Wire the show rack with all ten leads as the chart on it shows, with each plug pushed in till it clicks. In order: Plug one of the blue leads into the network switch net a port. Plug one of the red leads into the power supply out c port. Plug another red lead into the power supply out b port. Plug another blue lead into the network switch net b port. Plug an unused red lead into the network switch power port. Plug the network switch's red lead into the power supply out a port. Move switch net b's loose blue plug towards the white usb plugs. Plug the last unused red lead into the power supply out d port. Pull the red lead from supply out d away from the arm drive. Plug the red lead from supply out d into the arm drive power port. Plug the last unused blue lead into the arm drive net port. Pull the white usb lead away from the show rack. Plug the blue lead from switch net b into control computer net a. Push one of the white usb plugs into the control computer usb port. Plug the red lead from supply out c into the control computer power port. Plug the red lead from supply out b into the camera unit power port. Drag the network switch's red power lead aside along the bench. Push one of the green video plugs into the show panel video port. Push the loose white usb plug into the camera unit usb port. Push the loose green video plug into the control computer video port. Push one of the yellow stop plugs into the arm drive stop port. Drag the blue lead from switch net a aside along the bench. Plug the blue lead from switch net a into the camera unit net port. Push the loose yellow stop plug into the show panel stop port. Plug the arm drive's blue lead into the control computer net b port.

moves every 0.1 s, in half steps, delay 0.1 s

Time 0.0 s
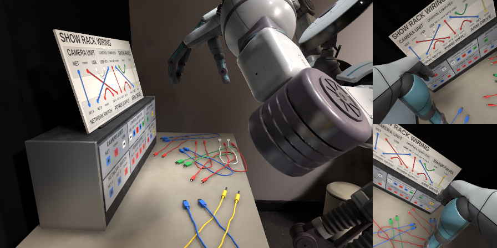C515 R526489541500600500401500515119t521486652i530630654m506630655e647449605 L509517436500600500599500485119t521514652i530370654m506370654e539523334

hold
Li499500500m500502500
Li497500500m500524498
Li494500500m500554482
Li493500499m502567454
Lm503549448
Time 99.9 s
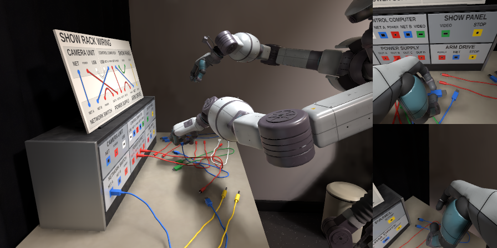C515 R508535580455588488475500597021t524529634i525587635m509554592e624502635 L493600525490588547598501520001t522458633i528429636m509444577e559548397

L476492382501488498500e528488410
L476490382500474500500t504482491i503518489m500500499e527490424
L479492381498462499500t504486493i503514491e525500443
L478490383498452499500t505483492i504517490e522498453
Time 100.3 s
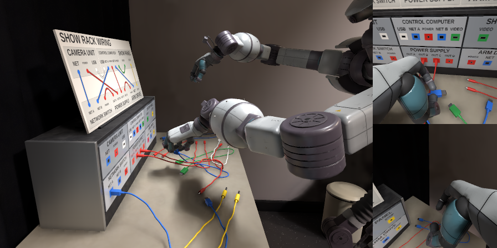C515 R508535580455588488475500597021t524529634i525587635m509554592e624502635 L488598499484587546595500532001t522458633i528429637m509444577e564546377

L481494385498446499500t504480490i503519488m500500501e516500467
L480492387498444499500t505478488i505521486e514500473
L478492386498444499500t505475486i505523484e512500479
L478492386498444499500t506473484i506526481e509498482
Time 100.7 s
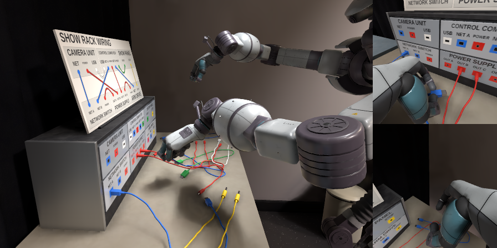C515 R508535580455588488475500597021t524529634i525587635m509554592e624502635 L483596474468587537575499566002t522458633i527429637m509444578e569546368

L477494385498444499500e508498486
L474494388498444499500e505498491
L463498392498444499500e498500503
L450508402498446499500e489506520
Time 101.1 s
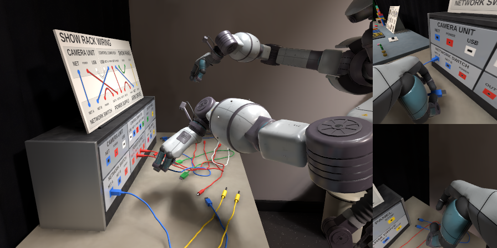C515 R508535580455588488475500597021t524529634i525587635m509554592e624502635 L477595448456587522543498590001t522458633i527429637m509444578e571546364

L438518433497454500500e479508542
L432528464496464499500e470508560
L439528490497476500500
L455522502497486500500
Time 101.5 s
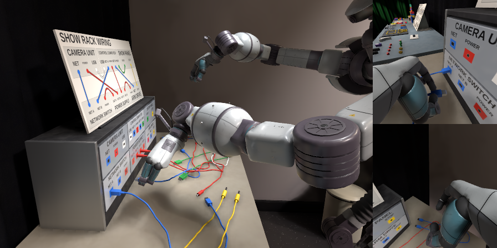C515 R508535580455588489475500597021t524529634i525587635m509554592e624502635 L464599435453588508514499599001t522458633i527429637m509444578e568547370

L471514505
L482508504499498502500
L489506501
L493504502t505474485i505524483
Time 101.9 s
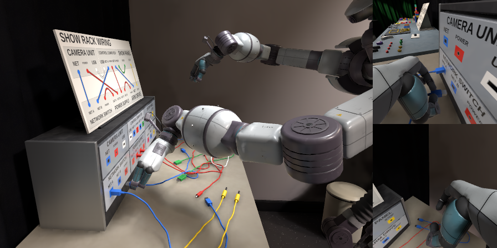C515 R508535580455588488475500597021t524529634i525587635m509554592e624502635 L458602435452588505509500600001t522458633i527429637m509444578e565549378

L496502502t505478488i505521486m500500499
Lt504482491i503518489m500500498
Lt504486493i503514491
Lt503487494i502513492m500500499
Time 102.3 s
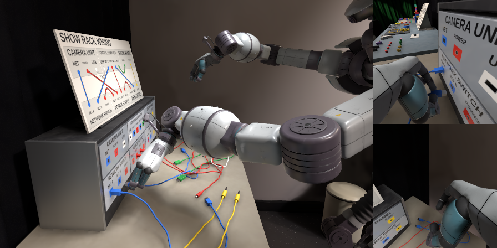C515 R508535580455588488475500597021t524529634i525587635m509554592e624502635 L457602436452588505509500600001t523458633i528429637m509443577e565549379

Li501513492m500500501
hold
hold
hold
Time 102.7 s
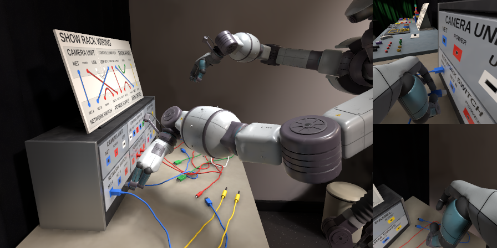C515 R508535580455588488475500597021t524529634i525587635m509554592e624502635 L457602436452588505509500600002t523458633i527429636m509444577e565549379

L497496500500498500500
L494494501497496500500m500501501
L493492499497496500500
L493492499497496500500
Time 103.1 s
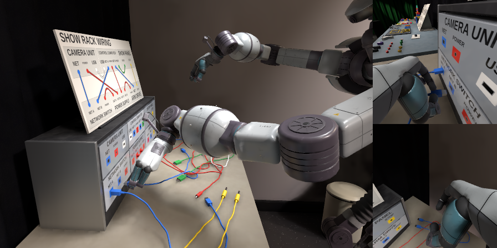C515 R508535580455588488475500597021t524529634i525587635m509554592e624502635 L457601436452588503508501600001t523458633i527429636m509444578e564549380

L491490498496496502500
L493492499496496502500
L492494501497496500500
L492496501
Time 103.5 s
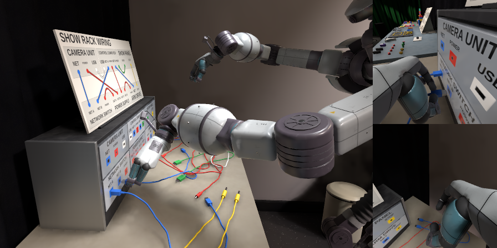C515 R508535580455588488475500597021t524529634i525587635m509554592e624502635 L455599435451587499505503600001t523458633i527429636m509444578e563548382

L492498501
L493500499
L493500499
L494500501500498500500
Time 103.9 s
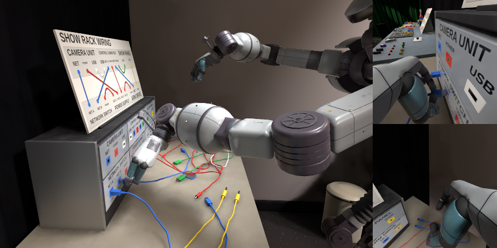C515 R508535580455588488475500597021t524529634i525587635m509554592e624502635 L453599435451587499504504600001t523458633i527429636m509444578e562547384

L496500502500496500500
L495500503500494500500
L493500505500492500500t503484492i503515491e492494519
L492502504500492500500t503481491i503518489
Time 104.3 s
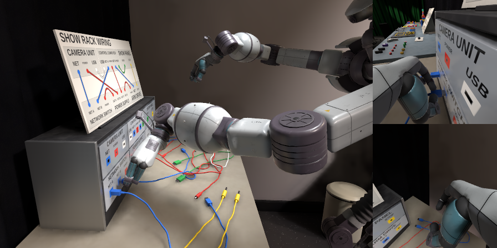C515 R508535580455588488475500597021t524529634i525587635m509554592e624502635 L452599436451587497500503600001t522458633i528429636m509444578e561547386

L489502504t504479489i502520487
L488502503500498500500t505477488i500521486
L485502503t507475486i502524484
L486502504t508474485i504526482
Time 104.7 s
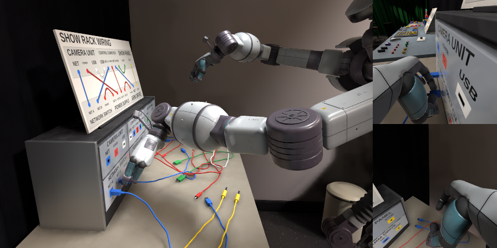C515 R509535580455588488475500597021t524529634i525587635m509554592e624502635 L451599436451587495497503600000t519457633i528429636m509444578e560547390

L486502504
L483504502
L482504504
L479504504
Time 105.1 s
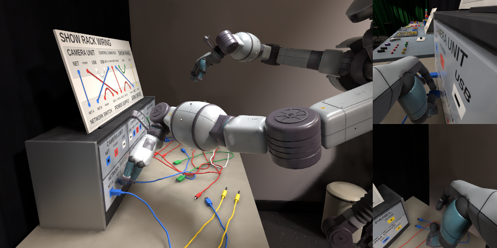C515 R509534580455588488475500597021t524529634i525587635m509554592e624502635 L450599436451587495497504600000t518457633i527429637m509444578e560547391

L479504504
hold
hold
L497504500500500500500
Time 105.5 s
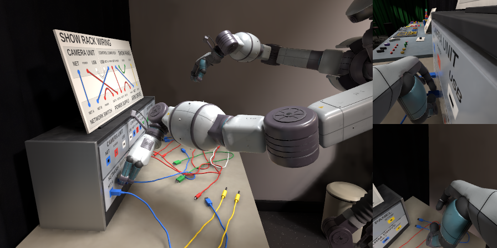C515 R509534580455588488475500597021t524529634i525587635m509554592e624502635 L448599436451587495497504600000t518457633i527429637m509444578e559546392

hold
hold
hold
L500500500
hold
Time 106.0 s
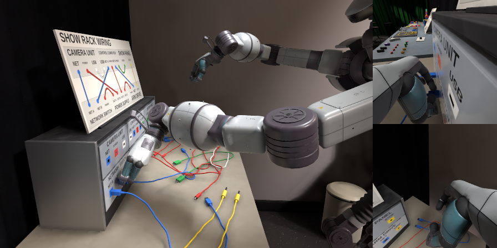C515 R509535580455588488475500597021t524529634i525587635m509554592e624502635 L449599436451587495496504600000t518457633i528429637m509444578e559547392

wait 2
Lt509475486i505525482
Lt504488494i502513492
Lt500501500i500501500
L500502500i500499500
Lt500501500
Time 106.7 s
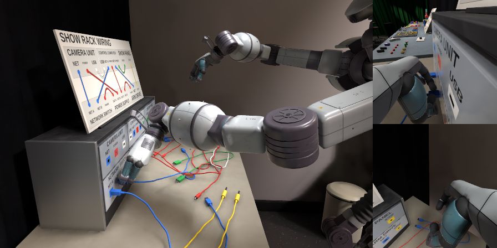C515 R508535580455588488475500597021t524529634i525587635m509554592e624502635 L449598436451587495497504600001t518458633i528429637m509444578e559547392

Lt500501500i500498500
Lt500502500i500498500
Lt501505500i499494500m500500502
Lt504507500i499492498m500501507
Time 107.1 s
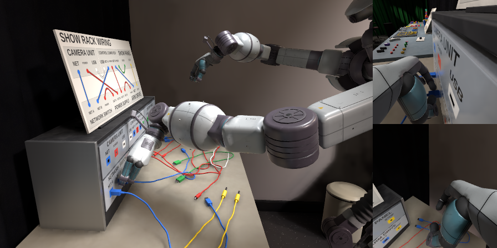C515 R508535580455588488475500597021t524529634i525587635m509554592e624502635 L449599436451587495497504600004t518460633i527426637m509444578e559547392

Lt505505500i499495498
Lt504501501i499499499m500500507
L497498500t503500501i500499500m500500507
L492496501t502499500i500499500m500500507
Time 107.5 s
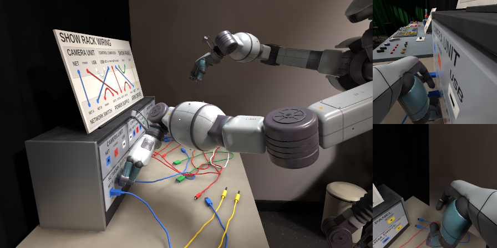C515 R508535580455588488475500597021t524529634i525587635m509554592e624502635 L449599436451587495497504600011t523465633i526421635m509445586e559547392

L496488502500502500500i500499500
L507478501500504500500m500500503
L528464510500510500500t500503500i499496500
L548452530500520500500t500507501i499493500
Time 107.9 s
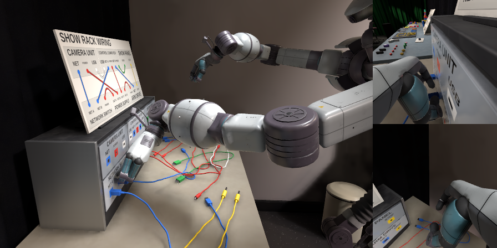C515 R508535580455588488475500597021t524529634i525587635m509554592e624502635 L449595437451587496499504600011t524464633i526420635m509446592e559546391

L557458560500530500500t500510500i499490499e510486459
L557480586501536498500t499511503i498489503e505492478
L550502604501540498500t496511509i497489509e504504495
L545510610501540498500t496511514i497493512e499508507
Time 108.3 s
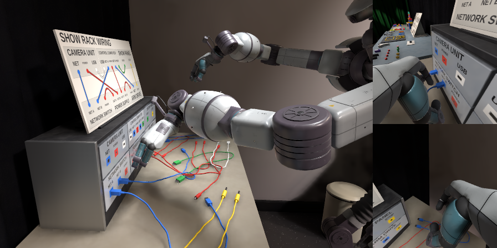C515 R509535580455588488475500597021t524529634i525587635m509554592e624502635 L461588451452587508522504598029t524476635i524408637m509446593e561544383

L545514610501540498500t498509515i498491515e497508513
L545516610501540498500t501507511e498510516
L545512610501540498500i500496506e496508518
L545514610501542498500e495508522
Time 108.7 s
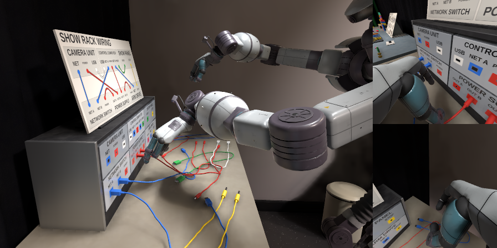C515 R508535580455588488475500597021t524529634i525587635m509554592e624502635 L471591476456588521549503587046t521488652i521396654m509446593e561545386

L545514610501542498500e495508522
L543512610501540498500e494506526
L543514610501540498500t499501500e492508532
L543512610501542498500e494506533
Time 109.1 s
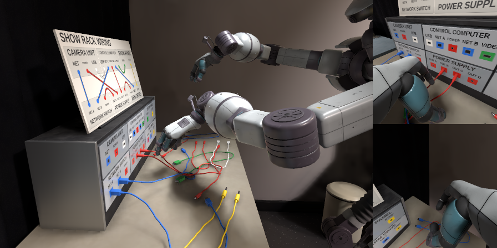C515 R508535580455588488475500597021t524529634i525587635m509554592e624502635 L481594500466588533573503569047t522488653i522396655m509446593e559547392

L544512612503542500500e493506535
L543510610503540500500e492504539
L544514612501540498500e492506545
L541512612501540498500e493502548
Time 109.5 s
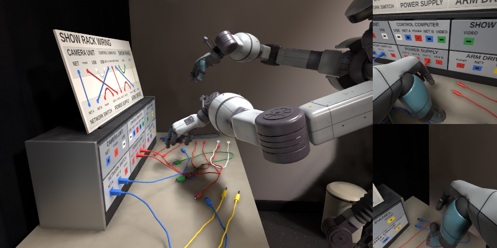C515 R508535580455588488475500597021t524529634i525587635m509554592e624502635 L491597524478588541590502544047t521489654i522396655m509446593e558548400

L541512612501542498500e493502551
L543512610501542498500e495504555
L543512610501540498500e495502557
L541512609501538498500e496500560
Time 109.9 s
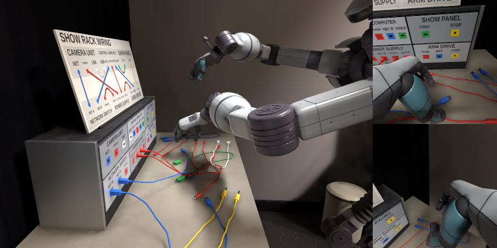C515 R508535580455588488475500597021t524529634i525587635m509554592e624502635 L501599548492589546599501515047t521489654i522396655m509446593e556548412

L537510598503534500500e498500557
L531508580503528500500e500500548
L521506557503518500500e501500537
L513506536501510498500
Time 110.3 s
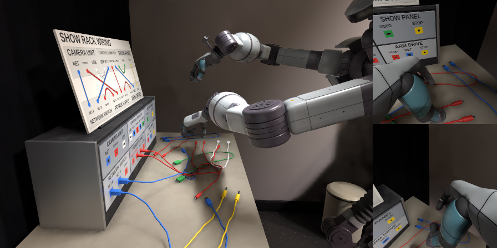C515 R508535580455588488475500597021t524529634i525587635m509554592e624502635 L509602568504589546600500492047t521489654i522396655m509446593e555548425

L506502518
L502500507502502501500
hold
hold
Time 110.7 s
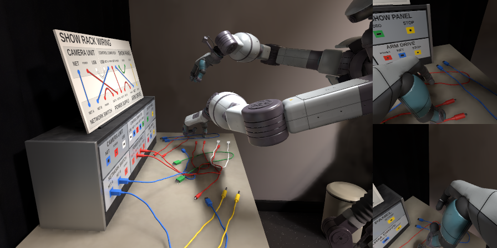C515 R508535580455588488475500597021t524529634i525587635m509554592e624502635 L510602571505588547599501488047t521489654i522396655m509446593e555548428

L500502500
L496506505
L493510509498498499500
L488518518497494498500
